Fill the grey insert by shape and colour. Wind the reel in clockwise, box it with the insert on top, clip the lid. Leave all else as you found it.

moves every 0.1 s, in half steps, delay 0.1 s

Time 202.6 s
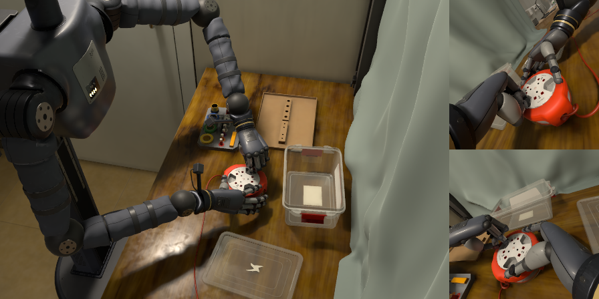C545 R504768473530549582593502464096t526490624i528602625m504629620r485629612l465617591e395735408 L514767484512593466469536588000t521456580i518455623m506456575r490460566l478462560e478682581

L474502431i499496502e455598497
L450504454i499496502e434604513
L433502485e421592528
L429502519i499497501
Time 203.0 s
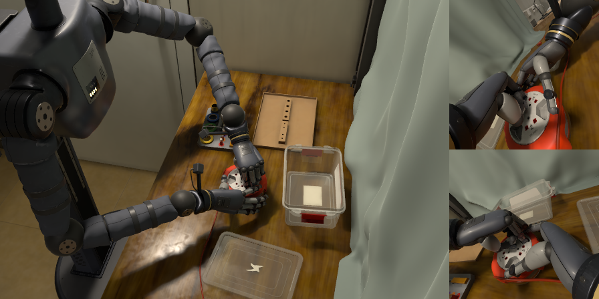C545 R504768473530549582593502464096t526490624i528602625m504629620r485629612l465617591e395735408 L507767471512593466469536588000t521456580i517453624m506456575r490460566l478462560e472697577

R497530500 L445502555i499499500
L475504575i499500500
L518504576i500501500
L552504558i500501500
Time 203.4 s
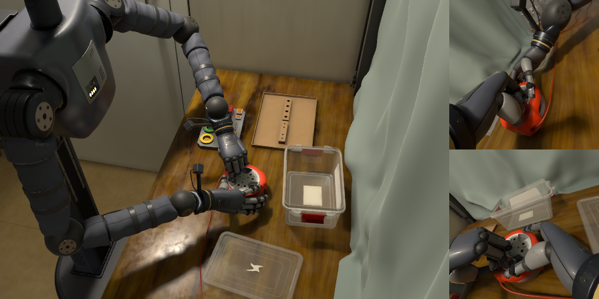C545 R504768473530549582593502464096t526490624i528602625m504629620r485629612l465617591e395735408 L497767483513593466469536588000t521456580i516448626m506456575r490460566l478462560e460702589

R497532500 L582504526i500503499
L589502488i500503499
L573500450
R499532501 L536500425i500501500
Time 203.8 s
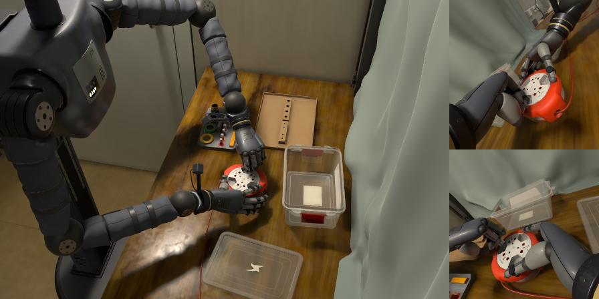C545 R504768473530549582593502464096t526491624i528602625m504629620r485629612l465617591e395735408 L512767486513593466469536588000t521456580i518455624m506456575r490460566l478462560e475684584

R497530500 L490502418i499498501
L453502436i499497501e442608502
L428504475i499497501e422600527
L427502512e422568545
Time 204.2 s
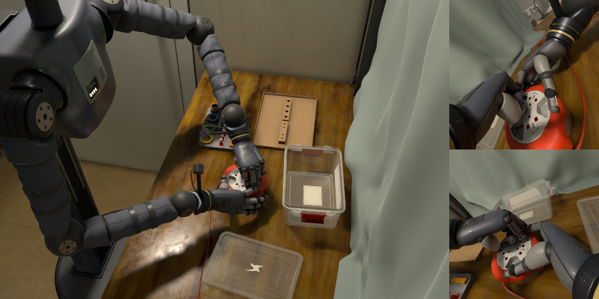C545 R504768473530549582593502464096t526490624i528602626m504629620r485629612l465617591e395735408 L507767471512593466469536588000t521456580i517453624m506456575r490460566l478462560e473696577

L443502551e438524560
L471502574e466480564
L514504577e511438548
L550506561e553410513
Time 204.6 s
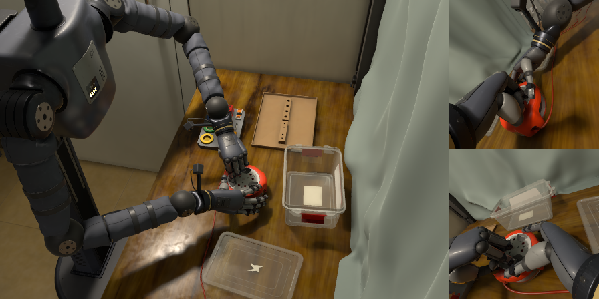C545 R503768473530549582593502464096t526490624i528602625m504629620r485629612l465617591e395735408 L497767483513593466469536588000t521456580i516448626m506456575r490460566l478462560e460702589

L581504530i500504499e579408472
L590502493i500503499e582424442
L574502454i500503499
R497530500 L540500426
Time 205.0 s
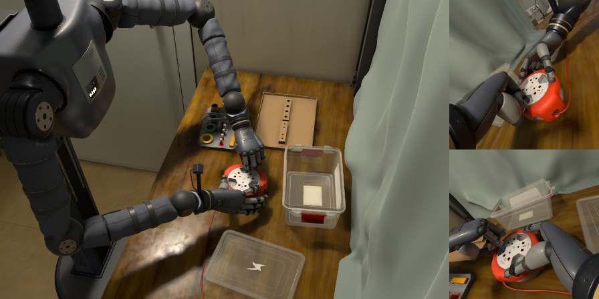C545 R504768473530549582593502464096t527491624i528603625m504629620r485629612l465617591e395735408 L512767487512593466469536588000t521456580i518456623m506456575r490460566l478462560e474685585

L493500415
L457500429
L426502465i499496501
L424502509i499497501
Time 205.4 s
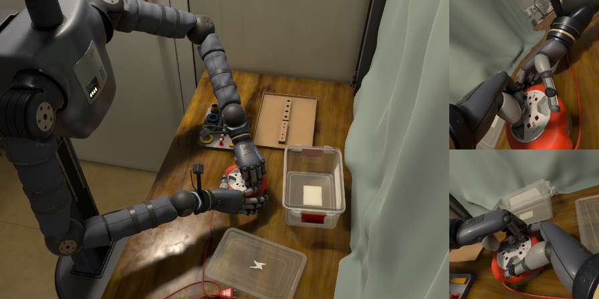C545 R504768473530549582593502464096t526490624i528602625m504629620r485629612l465617591e395735408 L507767472512593466469536588000t521456580i517454624m506456575r490460566l478462560e473695577

L442502550
L470502572i499497501
L512504576i500501500
L550504561i500503499
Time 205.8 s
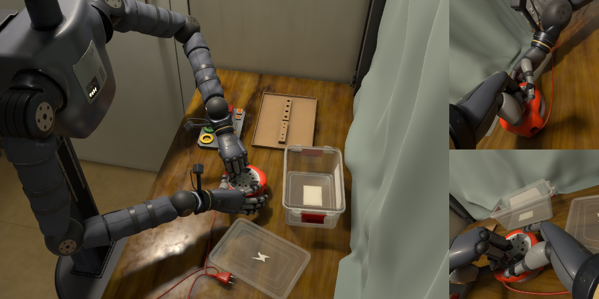C545 R504768473530549582593502464096t526491624i528603625m504629620r485629612l465617591e395735408 L497767483513593466469536588000t521456580i516446626m506456575r490460566l478462560e461702588

L578504527
L584502500i500502499
R497532500 L555500493i500502499
R497532500 L524500495i500501500
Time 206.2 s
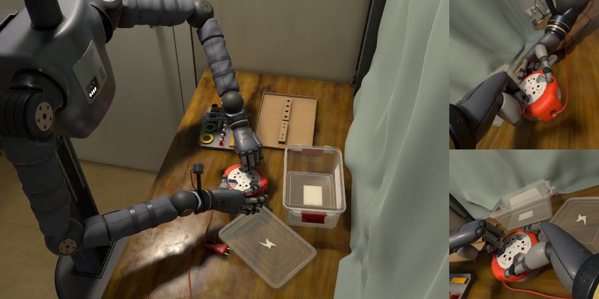C545 R504768473530549582593502464096t527491624i529603625m504629620r485629612l465617591e395735408 L510767488512593466469536588000t521456580i518454624m506456575r490460566l478462560e473686586

hold
R497532500
Li499496501
hold
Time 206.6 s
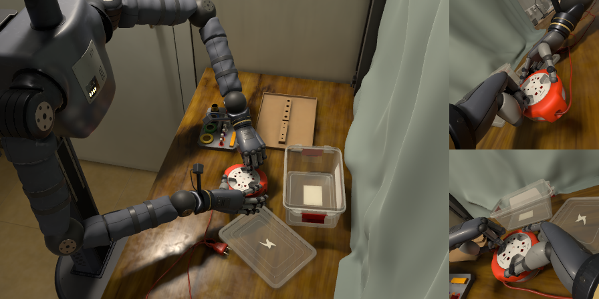C545 R504768473531549582593502464096t527491624i529603625m504629620r485629612l465617591e395735408 L511767488512593466469536588000t521456580i518456623m506456575r490460566l478462560e475684584

L508504497
L511504497
L510504498
hold
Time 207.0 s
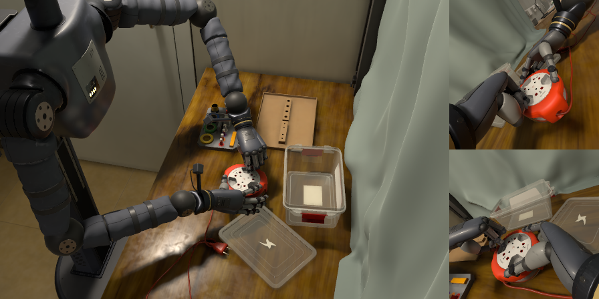C545 R504768473531549582593502464096t527491624i529603625m504629620r485629612l465617591e395735408 L512767487512593466469536588000t521456580i518456623m506456575r490460566l478462560e476683583

Li499495501
L506504500i499494502
L508504497
L519504479i499493502
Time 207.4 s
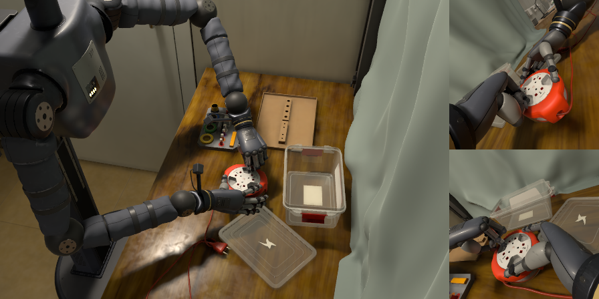C545 R504768473531549582593502464096t527491624i529603625m504629620r485629612l465617591e395735408 L512767487512593466469536588000t521456580i518455624m506456575r490460566l478462560e476683583

L529504456i498493502
L518502438
L497502432
L469504442i498492502
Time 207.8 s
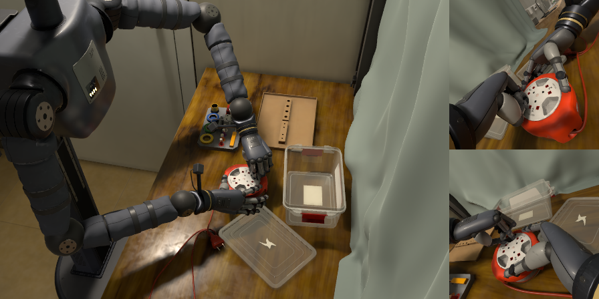C545 R504768473531549582593502464096t527491624i529603625m504629620r485629612l465617591e395735408 L515767478512593466469536588000t521456580i518455624m506456575r490460566l478462560e479685577

L451502459
L443504483i498491502
L439504507i498491502
L448504531
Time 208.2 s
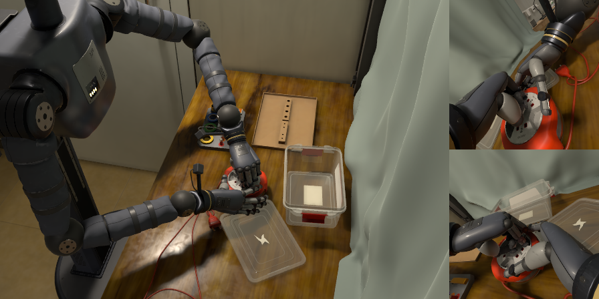C545 R504768473531549582593502464096t527491624i529603625m504629620r485629612l465617591e395735408 L504767472513593466469536588000t521456580i517451625m506456575r490460566l478462560e469700578

L461504546
L487504556
L509504559
L518504543
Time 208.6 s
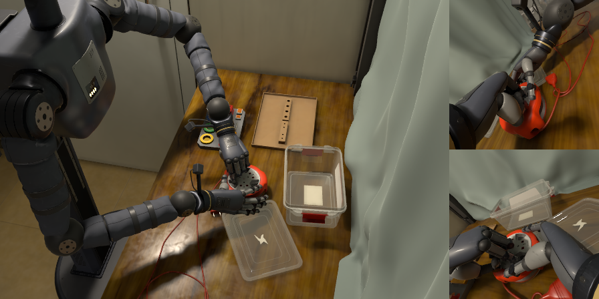C545 R504768473531549582593502464096t527491624i529603625m504629620r485629612l465617591e395735408 L498767482513593466469536588000t521456580i516445626m506456575r490460566l478462560e462701588

R497532500 L514504521i499500500
Li500501500
Li500502500
hold
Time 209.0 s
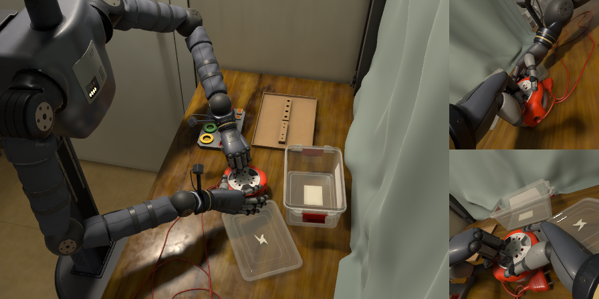C545 R504768473531549582593502464096t527491624i529603625m504629620r485629612l465617591e395735408 L499767486512593466469536588000t521456580i516447626m506456575r490460566l478462560e463696591

L510504504
L513504506i501505498
L515502508i501506498
L516504509
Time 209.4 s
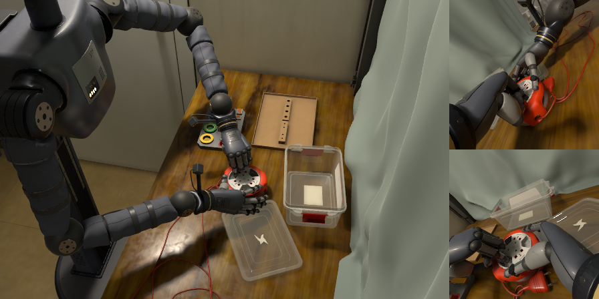C545 R504768473531549582593502464096t527491624i529603625m504629620r485629612l465617591e395735408 L500767486512593466469536588000t521456580i517451624m506456575r490460566l478462560e464695590

L516504509
L518504510
L519504509i500502499
L520502507
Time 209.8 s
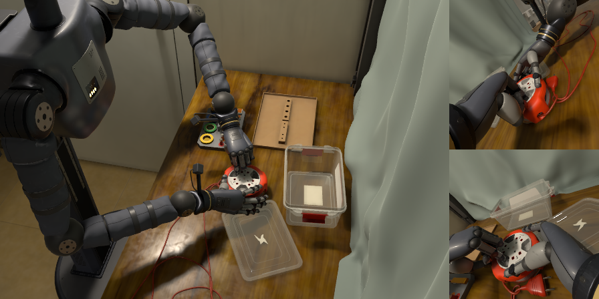C545 R504768473531549582593502464096t527491624i529603625m504629620r485629612l465617591e395735408 L502767488512593466469536588000t521456580i518453624m506456575r490460566l478462560e466693590

L519502506i500502500
L519502506
L520502505
L521504503
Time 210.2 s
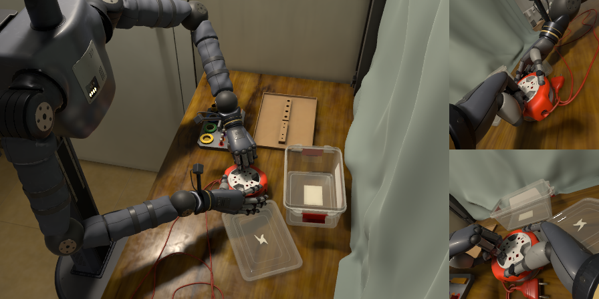C545 R504768473531549582593502464096t527491624i529603625m504629620r485629612l465617591e395735408 L504767489512593466469536588000t521456580i518456623m506456575r490460566l478462560e468690590

L520504502i499498501
L520502502
L518502500i499496501
L520502499i499494502
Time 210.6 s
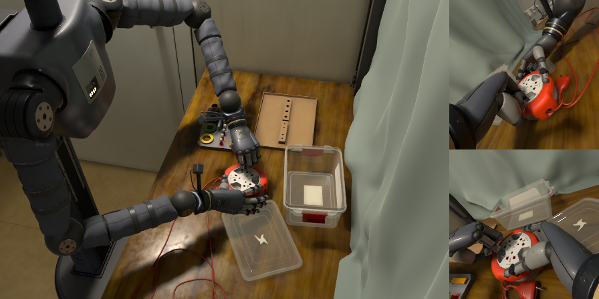C545 R504768473531549582593502464096t527491624i529603625m504629620r485629612l465617591e395735408 L507767489512593466469536588000t521456580i518456623m506456575r490460566l478462560e471687588

L518502498i499495501
L518502498
L518502495i499495501
L518502495
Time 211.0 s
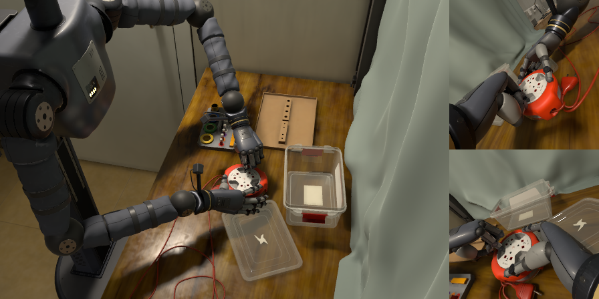C545 R504768473531549582593502464096t527491624i529603625m504629620r485629612l465617591e395735408 L509767489512593466469536588000t521456580i518455624m506456575r490460566l478462560e473685586

L518502495i499494501
L518502492
L515502492i498494502
L517502491
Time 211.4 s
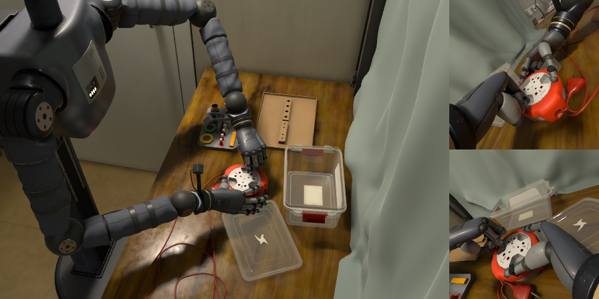C545 R504768473531549582593502464096t527491624i529603625m504629620r485629612l465617591e395735408 L511767487512593466469536588000t521456580i518456623m506456575r490460566l478462560e475684584

L515502489
L514504488i498491503
L514504488i498489503
L513502485
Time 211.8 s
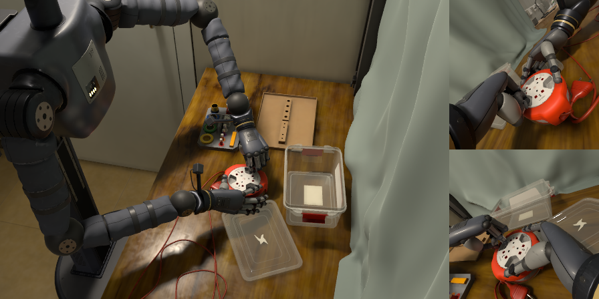C545 R504768473531549582593502464096t527491624i529604625m504629620r485629612l465617591e395735408 L513767486512593466469536588000t521456580i518456623m506456575r490460566l478462560e477683581

L513502485
L513502482i498490503
L510502482i498489503
L510502482i498489503
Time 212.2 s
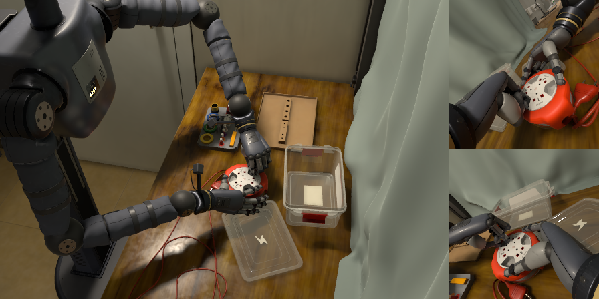C545 R504768473531549581593502464096t528492624i529604625m504629620r485629612l465617591e395735408 L514767484512593466469536588000t521456580i518456623m506456575r490460566l478462560e478683579

L509502481
L507502480
L504504498
L506502505i497487504
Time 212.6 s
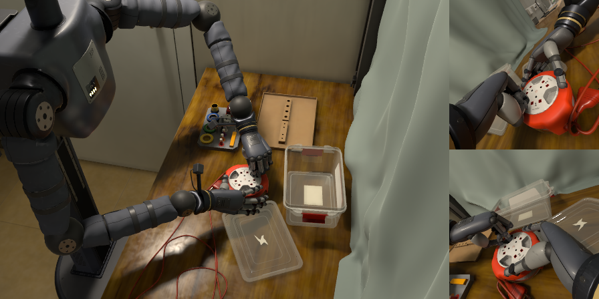C545 R504768473531549581593502463096t528493624i529605625m504629620r485629612l465617591e395735408 L515767482512593466469536588000t521457580i518456623m506456575r490460566l478462560e479684578

Li497486503
Li497488503
Li498489502
Li498490502
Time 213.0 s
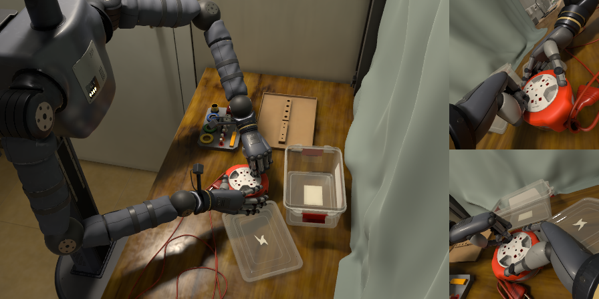C545 R504768473531549581593502463096t528493624i529605625m504629620r485629612l465617591e395735408 L515767483512593466469536588000t521456580i517449625m506456575r490460566l478462560e479683578

Li498492502
hold
L507502493i498493502
L505502488
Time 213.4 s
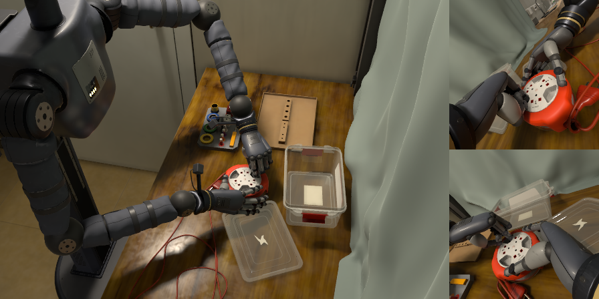C545 R504768473531549581593502463096t528493624i529605625m504629620r485629612l465617591e395735408 L515767483512593466469536588000t521456580i517449625m506456575r490460566l478462560e479683578

L505502486
L505502483500500503500i498490502
L503502481
L502502480500500500500i498489503
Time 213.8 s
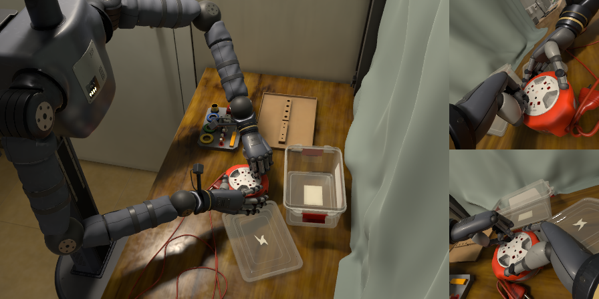C545 R504768473531549581593502463096t528493624i529605625m504629620r485629612l465617591e395735408 L515767481512593466468536588000t521456580i517451625m506456575r490460566l478462560e479683577

L503502481i498493502
L502502483i498493502
L500502479i498490502
L498502479
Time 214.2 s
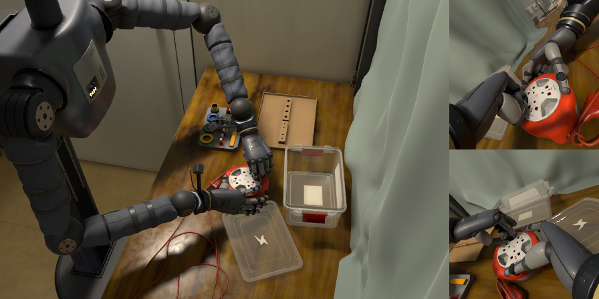C545 R504768473531549581593502463096t528493624i529605625m504629620r485629612l465617591e395735408 L516767479512593467468536588000t521456580i517453624m506456575r490460566l478462560e479685576

L499502480
L498502482i498494502
L496502480i499495502
L495504479i499496502
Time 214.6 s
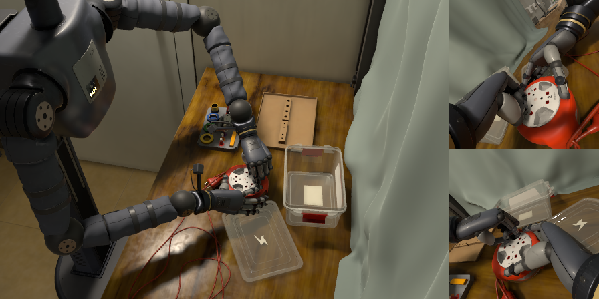C545 R504768473531549581593502463096t528493624i529605625m504629620r485629612l465617591e395735408 L515767477513593467468536588000t521456580i518454623m506456575r490460566l478462560e478687576

L492504479i499496502
L492502482i499494502
L503502500500500500500i499496501
Li499497501
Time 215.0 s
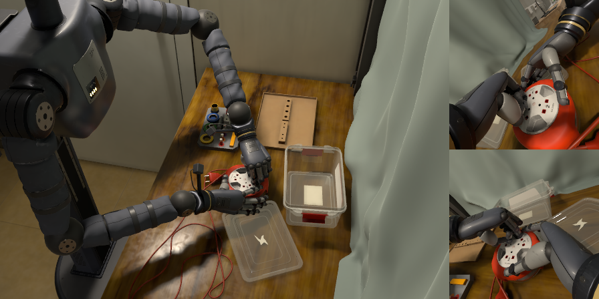C545 R504768473531549581593502463096t528492624i529605625m504629620r485629612l465617591e395735408 L514767475513593467468536588000t521456580i518455623m506456575r490460566l478462560e477690575

Li499497501
Li500501500
L503504497i500499501
Li499500500
Li500502499
